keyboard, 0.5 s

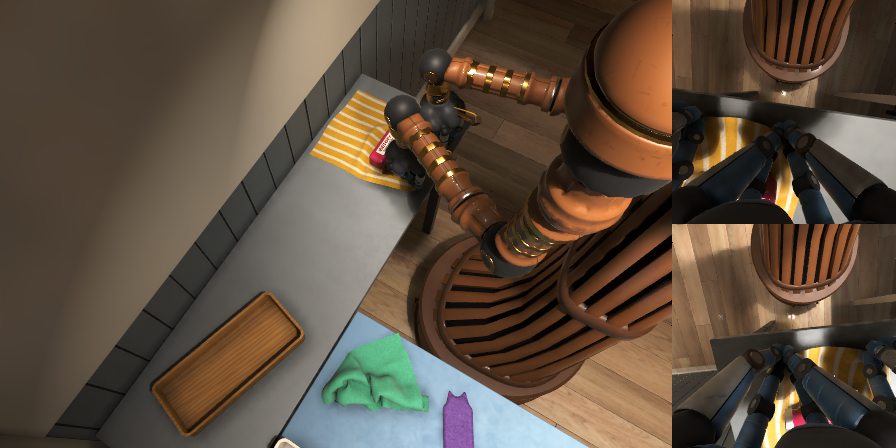R 220 1298 829, 16 98 -13, -98 15 -13, 5, tips 0 -12 183, 8 0 183, 2 12 182, -8 -1 183. L 140 1298 710, 19 98 -9, 35 -15 -93, 5, tips 0 11 184, 7 -1 183, 1 -14 182, -8 0 183. Base. Camera 1347, -6 91 41, 100 6 0

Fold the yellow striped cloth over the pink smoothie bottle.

R> d34 r8 s23 x5 L> d35 r8 s23 x5
